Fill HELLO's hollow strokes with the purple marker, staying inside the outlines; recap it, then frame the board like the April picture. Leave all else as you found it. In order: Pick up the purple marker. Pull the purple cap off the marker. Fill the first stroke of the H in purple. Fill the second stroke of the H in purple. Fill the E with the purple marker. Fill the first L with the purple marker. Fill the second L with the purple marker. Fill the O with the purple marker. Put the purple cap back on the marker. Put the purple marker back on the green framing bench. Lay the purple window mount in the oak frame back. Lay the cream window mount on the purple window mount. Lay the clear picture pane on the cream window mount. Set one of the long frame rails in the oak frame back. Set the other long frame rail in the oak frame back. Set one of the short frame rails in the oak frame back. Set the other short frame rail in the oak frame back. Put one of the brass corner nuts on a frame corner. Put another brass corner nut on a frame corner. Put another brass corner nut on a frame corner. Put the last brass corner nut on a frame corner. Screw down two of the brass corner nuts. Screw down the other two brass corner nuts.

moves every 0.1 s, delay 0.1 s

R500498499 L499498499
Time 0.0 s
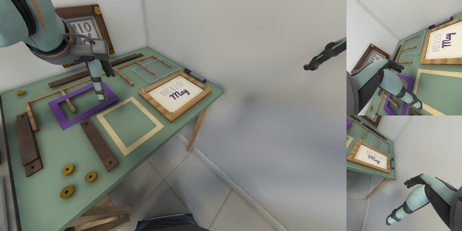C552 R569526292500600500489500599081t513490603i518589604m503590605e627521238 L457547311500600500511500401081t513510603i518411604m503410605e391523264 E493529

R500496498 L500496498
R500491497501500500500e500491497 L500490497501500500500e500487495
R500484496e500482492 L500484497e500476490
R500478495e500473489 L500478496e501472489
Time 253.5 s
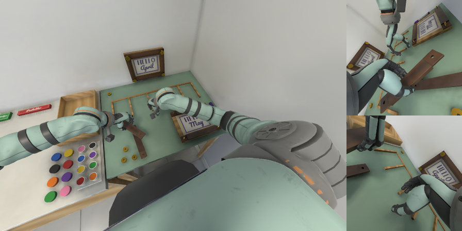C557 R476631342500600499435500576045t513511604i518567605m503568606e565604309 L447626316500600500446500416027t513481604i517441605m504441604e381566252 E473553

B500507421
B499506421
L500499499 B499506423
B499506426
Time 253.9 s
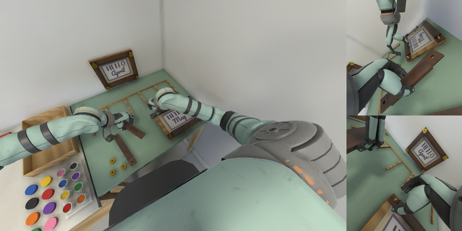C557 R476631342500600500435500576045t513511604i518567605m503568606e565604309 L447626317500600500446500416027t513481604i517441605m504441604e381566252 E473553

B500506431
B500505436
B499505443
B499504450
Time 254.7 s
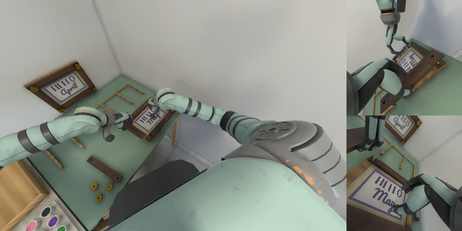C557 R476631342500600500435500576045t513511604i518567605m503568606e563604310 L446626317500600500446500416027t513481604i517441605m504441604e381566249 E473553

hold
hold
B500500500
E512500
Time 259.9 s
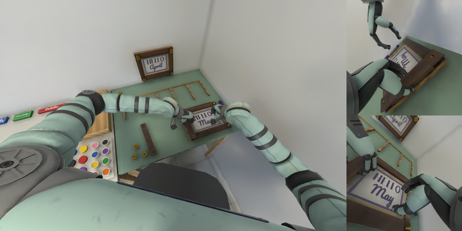C557 R551630331500600500497500600045t513511604i518567605m503568606e598603252 L516644330505600498405504468027t513480604i518441605m503440605e422579315 E512553

L499499501
L499500501501500500500
L499502499502500501500
L500502498503500501500
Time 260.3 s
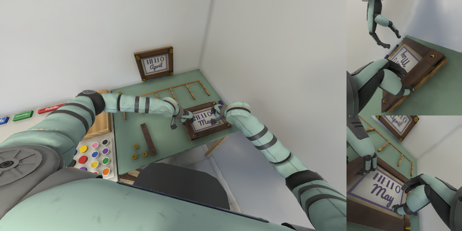C557 R551630331500600500497500600045t513511604i518567605m503568606e598603252 L516645330504600500405503468027t513480604i518441605m503440605e423579315 E512553

L500501498
L499500498
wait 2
Lt501492498i499505499m500503499
Lt501500500i500501500m500501500
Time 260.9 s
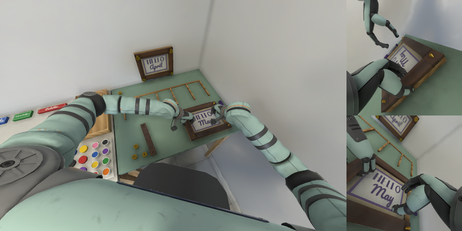C557 R551630331500600500497500600045t513511604i518567605m503568606e598603252 L516645330504600501405504468030t513482604i518439606m503439605e423580314 E512553

Lt500501500i500499500m500499500
Lt500502500i500499500m500498500
Lt500502500i500498500m500498500
Lt500503500i500498500m500497500
Lt500506500i500494500m500495500
Lt500505500i500495500m500497500
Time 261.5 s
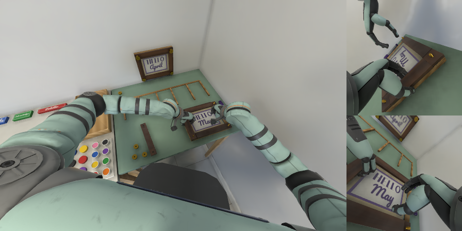C557 R551630331500600500497500600045t513511604i518567605m503568606e598603252 L516645330504600501405504468035t513484604i518437606m503436605e423580314 E512553

Li500497500m500498500
hold
L500497499
L500495499
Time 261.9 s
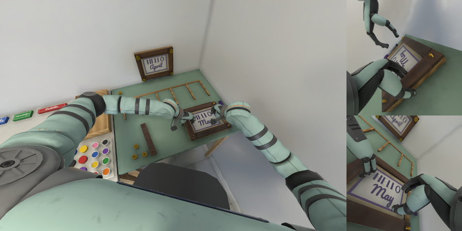C557 R551630331500600500497500600045t513511604i518567605m503568606e598603252 L516645330504600501405504468042t513488604i518433606m503434605e423580314 E512553

L500490499
L500484499
R493499497500496500500 L498475500500499500500
R482500495500489500500 L496464501
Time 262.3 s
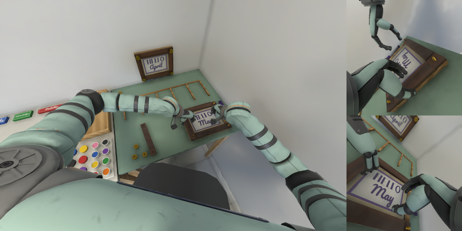C557 R550630331500600500495500600045t513511604i518567605m503568606e598603252 L516639330504600501405504468042t513488604i518433606m503433605e421577315 E512553

R474500493500484500500 L485466507500496500500
R471500492500482500500 L468480516500491500500
R470500492500482500500 L457492523499489500500
R471500493500482500500 L454497525499488500500
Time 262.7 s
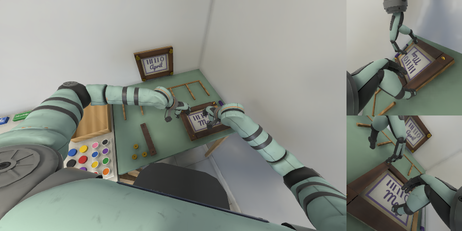C557 R536631328500600500466501594045t513511604i518567605m503568606e597603255 L501629339504600501411504455042t513488604i518433606m503433605e411569315 E512553

R471501493500482501500 L453498526500487501500
R472501492500483501500 L453499525500487501500
R473500492500483500500 L454499524500487500500
R472500492500482500500 L454499524500487501500
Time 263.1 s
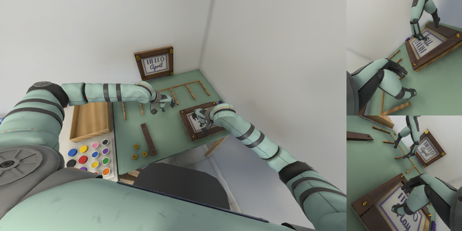C557 R525632325501600500445501584045t513511604i518567605m503568606e594602260 L483629349503600501420503440042t513488604i518433606m503433605e398564308 E512553

R472500493500482501500 L454499525500488501500
R473501493500482501500 L454499525500488501500e484486490
R473501492500482500500 L454498525500487501500
R473500492500483500500 L454498525500487500500
